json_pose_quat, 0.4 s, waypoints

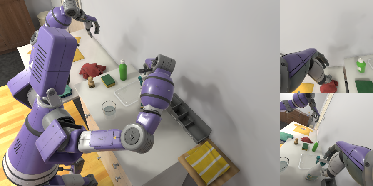R 507 -156 1281, 0 17 -99, 50 85 14, 33, tips 15 23 124, 23 71 125, 6 71 125, -10 40 66. L 495 340 1270, 3 -8 -100, -94 -34 0, 32, tips 15 -23 124, 23 -70 126, 6 -70 125, -10 -40 66. Base. Camera 13 -694 1955, 43 52 -74, 78 -62 2
{"right": {"position": [0.507, -0.156, 1.281], "rotation": [0.024, -0.258, -0.962, -0.081], "gripper": 0.033, "thumb": [0.015, 0.023, 0.124], "index": [0.023, 0.071, 0.125], "middle": [0.006, 0.071, 0.125], "ring": [-0.010, 0.040, 0.066]}, "left": {"position": [0.495, 0.340, 1.270], "rotation": [0.027, 0.819, -0.573, 0.036], "gripper": 0.032, "thumb": [0.015, -0.023, 0.124], "index": [0.023, -0.070, 0.126], "middle": [0.006, -0.070, 0.125], "ring": [-0.010, -0.040, 0.066]}, "base": [0.000, 0.000, 0.000]}

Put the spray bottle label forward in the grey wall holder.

{"right": {"position": [0.532, -0.130, 1.270], "rotation": [0.011, -0.174, -0.981, -0.080], "gripper": 0.056, "thumb": [0.015, 0.011, 0.124], "index": [0.023, 0.082, 0.125], "middle": [0.006, 0.083, 0.125], "ring": [-0.010, 0.040, 0.065]}, "left": {"index": [0.024, -0.071, 0.126]}}
